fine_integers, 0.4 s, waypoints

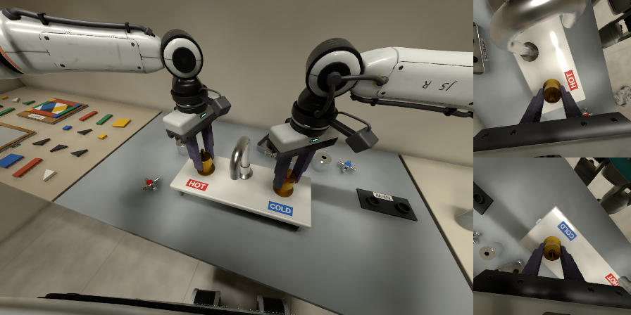R 395 -100 111, 0 0 -100, -43 90 0, 40. L 445 124 112, 0 0 -100, -90 43 0, 40. Base. Camera 149 7 442, 69 6 -73, 9 -100 0
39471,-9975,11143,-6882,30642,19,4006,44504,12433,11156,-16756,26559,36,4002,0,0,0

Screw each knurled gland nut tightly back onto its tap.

39474,-10066,11038,7668,30452,10,2609,44480,12449,10946,-2790,31270,27,2689,-10,-4,-3
